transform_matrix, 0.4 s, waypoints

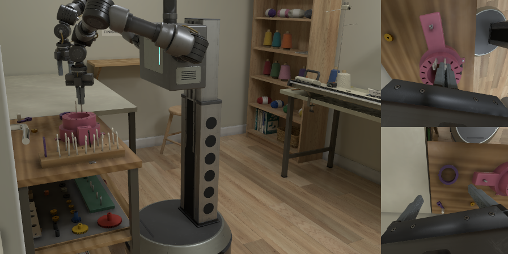R 458 -329 219, 0 0 -100, -24 97 0, 110. L 452 -52 143, 0 0 -100, -91 41 0, 3. Base. Camera 807 1631 531, -45 -85 -29, -88 47 2
right matrix: -0.972 -0.235 0.003 0.458 -0.235 0.972 -0.002 -0.329 -0.002 -0.003 -1.000 0.219; gripper: 0.110
left matrix: -0.411 -0.912 0.001 0.452 -0.912 0.411 0.001 -0.052 -0.001 0.000 -1.000 0.143; gripper: 0.003
base: 0.000 0.000 0.000

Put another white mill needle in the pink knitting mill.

right matrix: -0.972 -0.236 -0.005 0.458 -0.236 0.972 0.004 -0.328 0.004 0.005 -1.000 0.220
left matrix: -0.409 -0.912 -0.002 0.452 -0.912 0.409 0.003 -0.052 -0.002 0.003 -1.000 0.135; gripper: 0.018
base: 0.001 0.000 -0.001
